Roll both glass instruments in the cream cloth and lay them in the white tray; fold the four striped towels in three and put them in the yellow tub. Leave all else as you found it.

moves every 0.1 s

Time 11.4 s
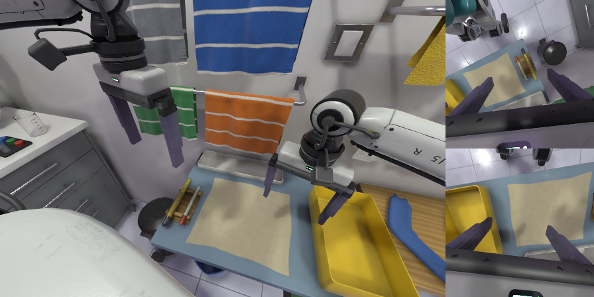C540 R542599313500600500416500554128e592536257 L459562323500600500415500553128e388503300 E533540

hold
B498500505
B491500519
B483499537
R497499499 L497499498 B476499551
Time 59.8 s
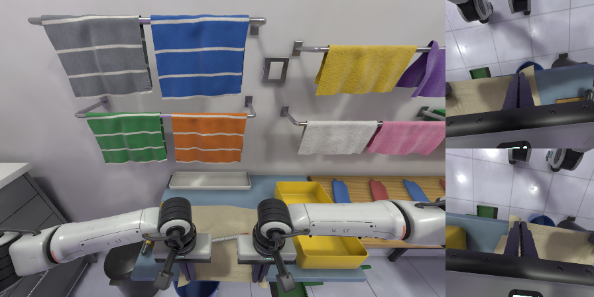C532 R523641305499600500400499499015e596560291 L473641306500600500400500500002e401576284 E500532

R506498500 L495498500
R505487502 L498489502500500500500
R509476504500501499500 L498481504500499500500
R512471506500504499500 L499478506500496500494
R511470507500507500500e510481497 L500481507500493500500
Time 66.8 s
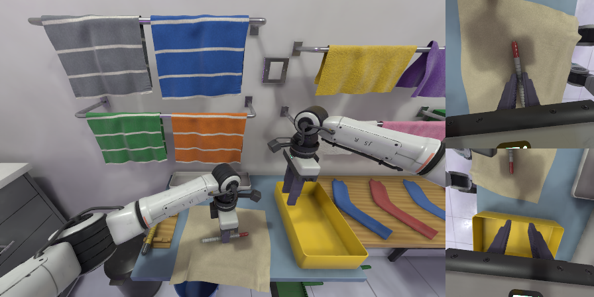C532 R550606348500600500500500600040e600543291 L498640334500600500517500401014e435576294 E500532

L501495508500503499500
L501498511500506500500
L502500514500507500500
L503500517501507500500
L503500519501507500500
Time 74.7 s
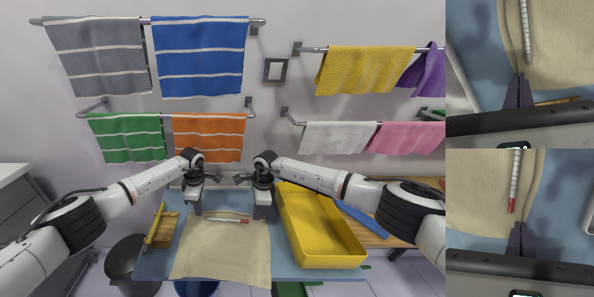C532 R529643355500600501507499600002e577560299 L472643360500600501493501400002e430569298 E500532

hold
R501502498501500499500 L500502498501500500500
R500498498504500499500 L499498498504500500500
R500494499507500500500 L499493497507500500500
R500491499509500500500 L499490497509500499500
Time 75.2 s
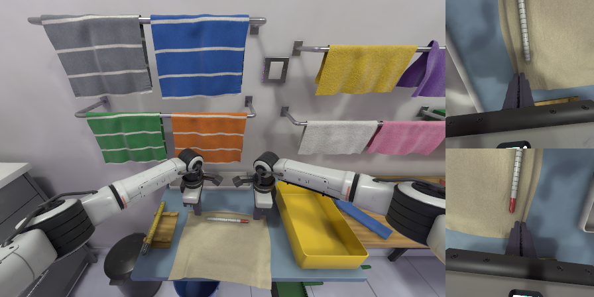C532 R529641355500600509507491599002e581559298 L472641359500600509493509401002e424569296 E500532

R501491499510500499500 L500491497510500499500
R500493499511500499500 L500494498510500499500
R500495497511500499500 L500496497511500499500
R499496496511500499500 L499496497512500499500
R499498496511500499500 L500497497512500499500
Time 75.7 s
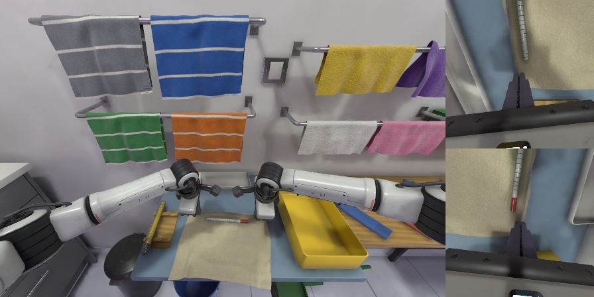C532 R529637353502596529506471595002e590557295 L472638357502595530494530405002e412572292 E500532

R500499496511500499500 L500498496511500499500
R500499496511500499500 L500499496511500499500
R500499496512500499500 L499499496511500499500
R500499495512500499500 L499499495511500499500
R500499495511500499500 L500499495511500499500
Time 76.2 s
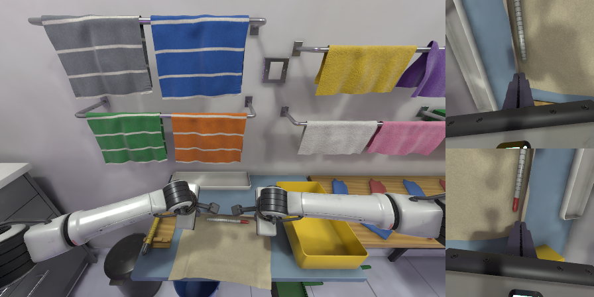C532 R529637351504587550506450587002e594559292 L472637355503587549494549413002e404575287 E500532

R500499495511500499500 L500499496511500499500
R500499495512500499500 L499499496512500499500
R500499496512500499500 L499500495512500499500
R500500496511500499500 L500500495511500499500
R499501497509500499500 L501500497509500500500e496496499
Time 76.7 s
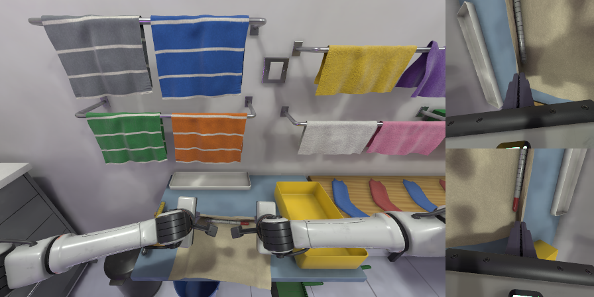C532 R529636349505575566505434575002e596563290 L472636352505576565495566425002e399579281 E500532

R500502497507500500500 L502500497507500500500e498480511
R499501498506500500500e497498503 L506500497506500499500e503460523
R499501497505500500500e492488509 L503503496505500499500e511444531
R498501497505500500500e485476516 L501503496504500499500e524432533
R499502497505500499500e477467520 L497505495503500500500e540430531
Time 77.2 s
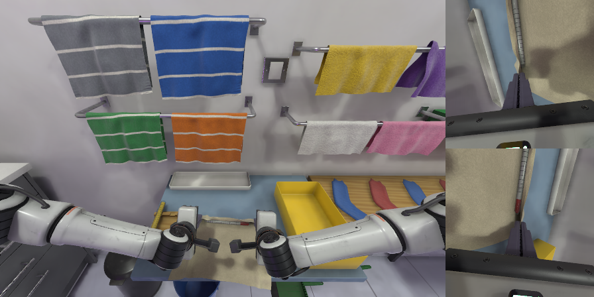C532 R528637347505566575504425566002e593560293 L474637350507566575496575434002e404557293 E500532

R500501498505500499500e471464520 L496504496504499500500e558432527
R501502498505501500500e468467517 L492502500504498501500e555448516
R502502498505501500500e466473514 L493500502503498501500e538472507
R501501498504501499500e473483508 Le518489502
L499500499
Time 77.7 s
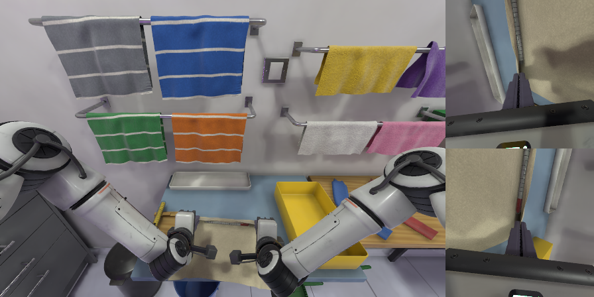C532 R528638346506559580504419559002e577545301 L472638350505562579496579439002e426535301 E500532

R501500500
hold
hold
hold
L500500500501500501500
hold
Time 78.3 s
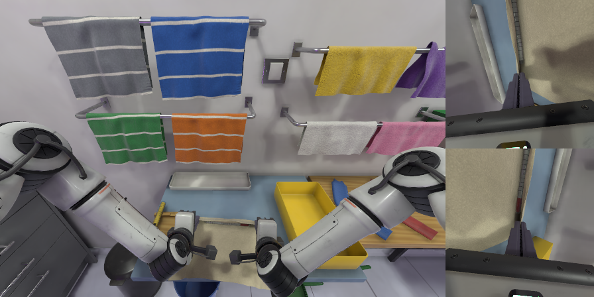C532 R529638346506559580504420559002e577544301 L472638350505561579496579439002e426535301 E500532

hold
hold
hold
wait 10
R499500498499499500500 L500501498499500500500
R499500496498499500500 L500501496e492504499
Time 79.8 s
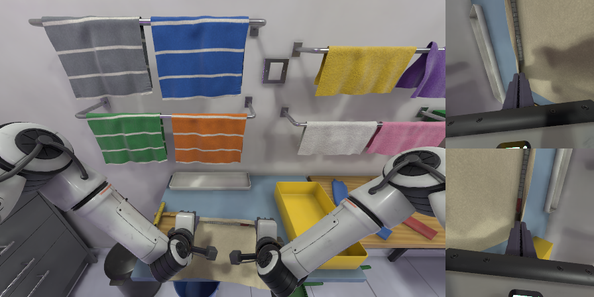C532 R529638346506560580504420560002e577544301 L472638350505561579496579439002e426535301 E500532

R500500496497500500500 L500500495499500500500e491504499
R499499496497500500500 L499501494499500500500e491504499
R499500496497500501500 L500500495498500500500e492503499
R499501496 L500501495e492504499
R499500498499500500500 Le495504499
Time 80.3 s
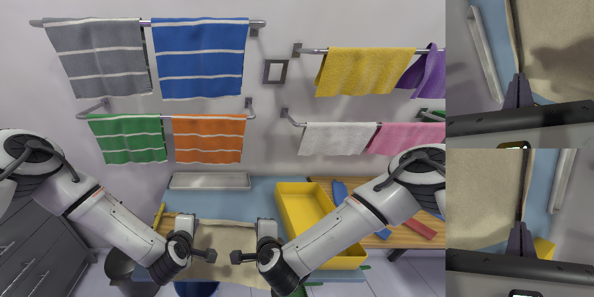C532 R528639343505564577504423564002e578543301 L472639347505564577496577436002e421538301 E500532

hold
R500499500
L500499500
hold
R500500500500500500514 L500500500500500500514
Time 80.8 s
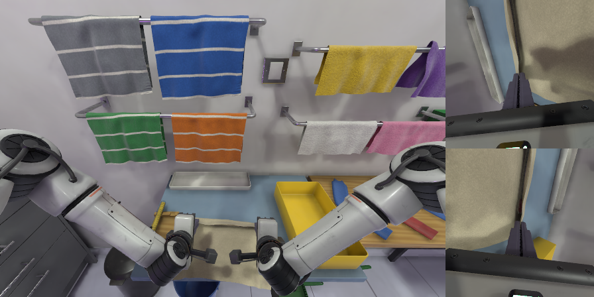C532 R528638343505564576504423564002e578542301 L472638347505564577496577436002e421537301 E500532

hold
R500499501 L500499501e493502499
R501498501 L499498501e489504498
R501498501 L499498501499500500500e491503498
Le494501499
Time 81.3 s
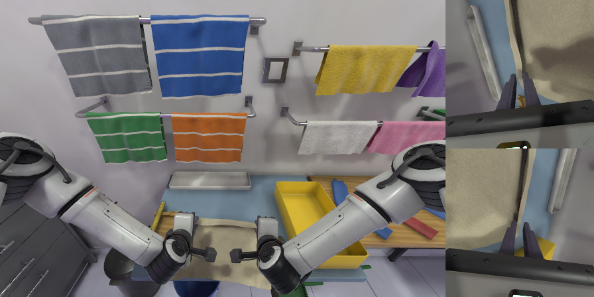C532 R528637343505564576504423564016e578541301 L471637347505564577496577436016e418538300 E500532

hold
L500500500
hold
hold
hold
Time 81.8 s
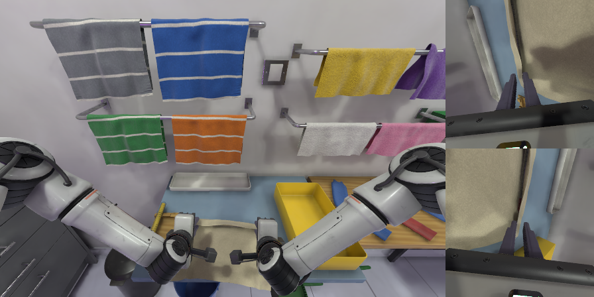C532 R528639343505564576504423564016e578543301 L471639347505565576496576436016e417540300 E500532

hold
R499498495498500501504 L499498496498500500504e505489501
R499496490496500501500 L499496491496501500500e499489499
R499494487494500501500 L500494487494501500500e487494496
R498493486492500500514 L499493485492500500514e482497494
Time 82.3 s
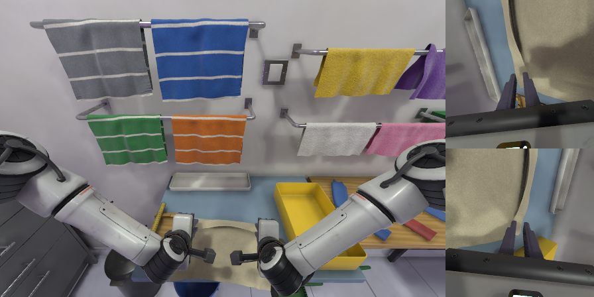C532 R528638340504567574505426567017e579540301 L471638344505568573495574433016e415537299 E500532

R499491489491500500500e512488496 L499491489492500500500e483495494
R500492492490500501500e517493494 L499492492491500501500e484494494
R500492495489500501500e514490494 L500492494490500501500e488493495
R499493495489500501500 L500493495489500501500e489495495
R499493495490500501500 L500492496489500501500e493491496
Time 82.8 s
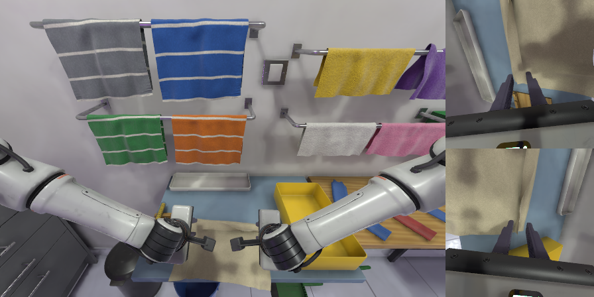C532 R528633335504580560505440580030e586534298 L471633339505579561495561421030e407534296 E500532

R500493495490500500500 L499493496490500501500
R501493496491500500500 L500493496491500501500
R500494497491500501500e507496496 L499494497491500501500
R499495498493500501500e510502496 L500495498493500500500
R500497499495500500500e506503498 L500497499495500500500
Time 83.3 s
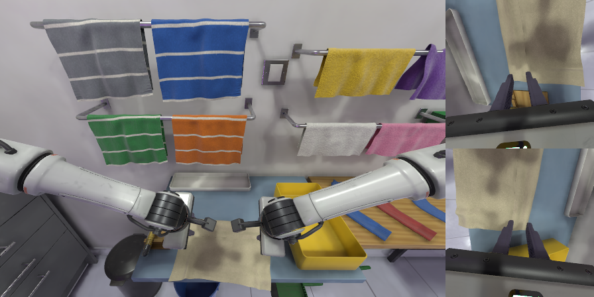C532 R527629333502590544506456589030e590529296 L471629337504589545494545411030e407528295 E500532

R500499499497500500500 L500499499
hold
hold
hold
R503498497499500500503 L497499500499503501510
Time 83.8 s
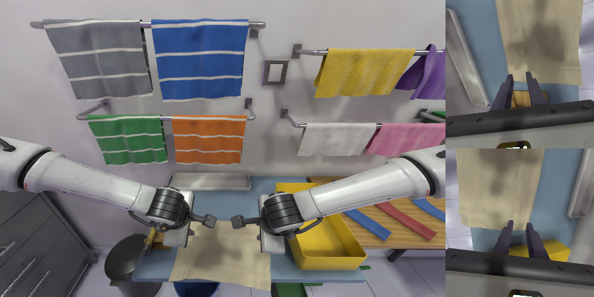C532 R528629333502591542506458591030e590530296 L471629337503591542493542410030e407527295 E500532

R506496493497500500500 L494498500498506502500
R508494490494500501500 L492497500497509503500e491498495
R510493488492500501500 L490498499496511504500e487502494
R512493486491500500500 L488497499495513505500e488500494
R512492485491500500500 L486498499495514506500
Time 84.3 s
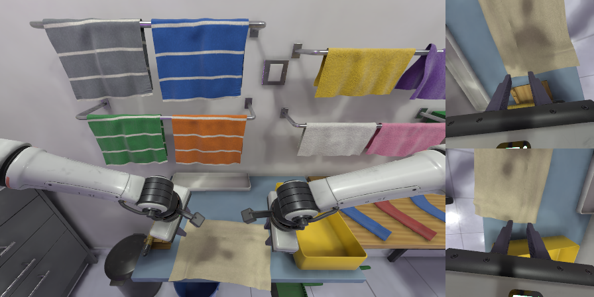C532 R533625326502595530506470595033e596527292 L465627336505594535472535410040e402526292 E500532

R512492486491500501500 L487498500495514506500
R511493487491500501500 L487498500495514505500e492499495
R510494487491500500500 L487498501495515505500e489506495
R509494488490500500500 L486500500495515506500e491506496
R508495490490500500500 L486500500495514506500
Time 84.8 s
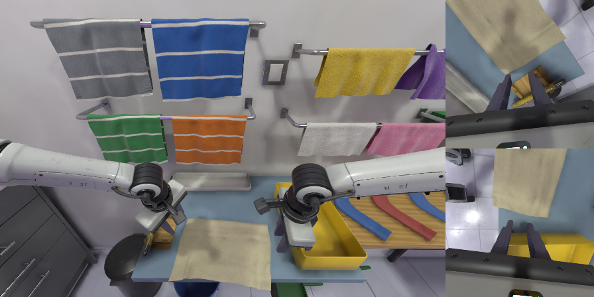C532 R539621320500599513507487599033e603524287 L458627336503597525446522419040e397526290 E500532

R507496492491500500500 L487499501495514506500
R505497493492500500500 L487499501495515505500
R503499494492500501500 L487500501495515505500
R502500496 L487501502496515504500
R502501498 L488502502497516502500
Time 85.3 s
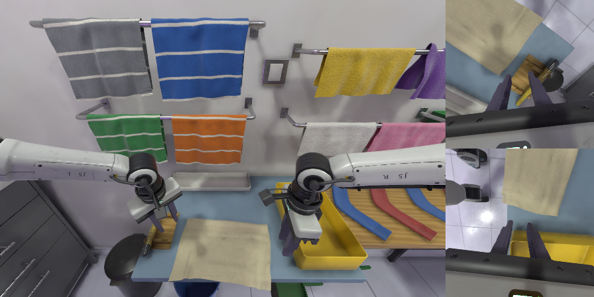C532 R541620316499600501507500600033e604525286 L451626337501599516424511436040e395527288 E500532

L487502502497516501500
R501500499 L487502503496516502500
R501500499 L488502503496516502500
R502500499 L489503504497516501500
L488504504497516501500
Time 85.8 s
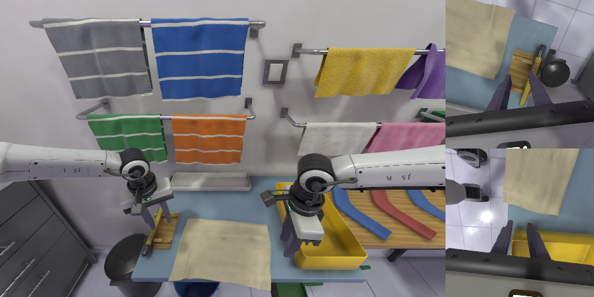C532 R541620316500600501507499600033e605525286 L444628339502600509408505462040e392529287 E500532

R501500499 L488504504497516502500
L488504504497516502500e502502502
R500500499 L488505505497515502500
R500500499 L489505505497514501500
L490505504497514501500
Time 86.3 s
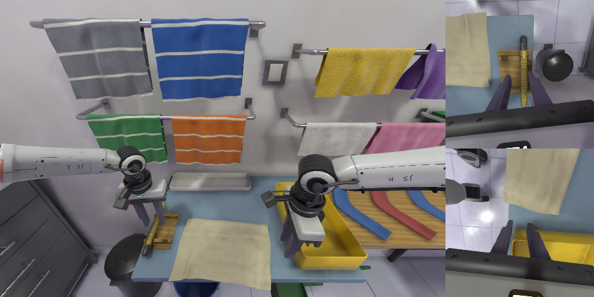C532 R542620315500600501507499600033e605525285 L438630341501600503401502487040e392532288 E500532

L492504504498511501500
L495503503499508501500
L497501501499504501500
hold
L500500500500500500500
hold
L500501500
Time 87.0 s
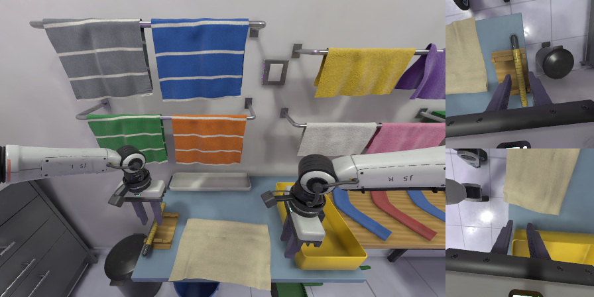C532 R542620315500600501507499600033e605525285 L436632342500600500400500500040e393533288 E500532

L500503501
L500506501
L500510501
L500512501
L500513502
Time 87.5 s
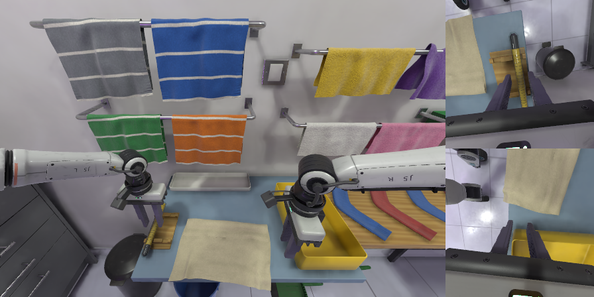C532 R542620315500600501507499600033e605525285 L436635342500600500400500500040e394536289 E500532

L500513502
L500511501
L500507501
L500504500
hold
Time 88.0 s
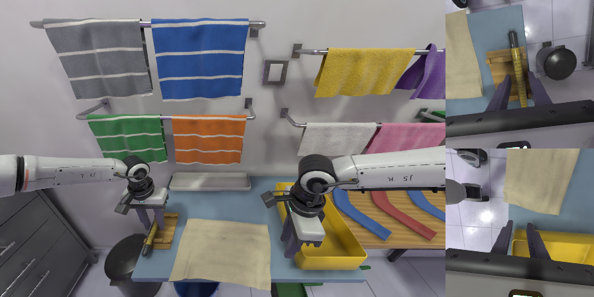C532 R542620315500600501507499600033e605525285 L436640343500600500400500500040e395538290 E500532

hold
hold
L500500500500500500496
hold
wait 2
L500500500500500500496
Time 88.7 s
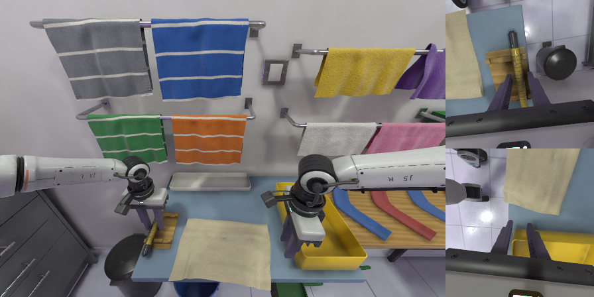C532 R542620315500600501507499600033e605525285 L436641343500600500400500500032e395538290 E500532

hold
L500500500500500500496
hold
L500499500500500500496
hold
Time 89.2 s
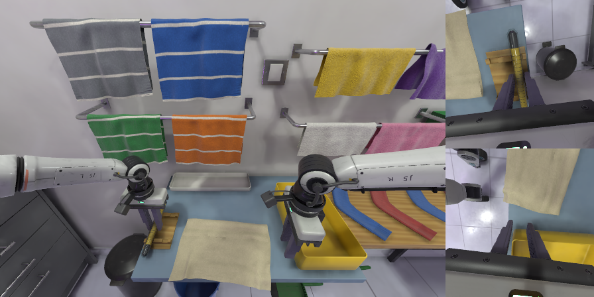C532 R542620315500600501507499600033e605525285 L436640343500600500400500500024e395538290 E500532

L500500500500500500496
hold
L500500500500500500496
hold
L500501500500500500496
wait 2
L500493500500500500505
L500484500
